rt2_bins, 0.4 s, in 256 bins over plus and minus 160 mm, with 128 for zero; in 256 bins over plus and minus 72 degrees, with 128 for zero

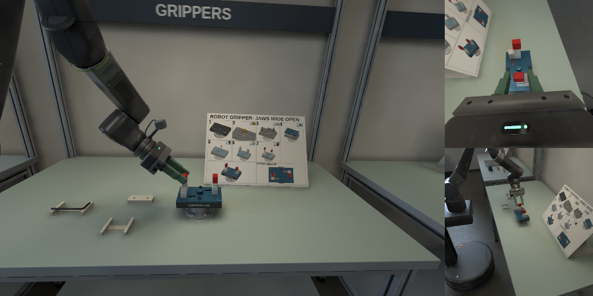R 541 -164 122, 5 -77 -64, -100 -7 0, 36. Base. Camera -1 -278 396, 95 0 -32, 1 -100 4

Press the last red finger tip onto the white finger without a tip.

0 128 130 133 128 128 128 178 128 128 128
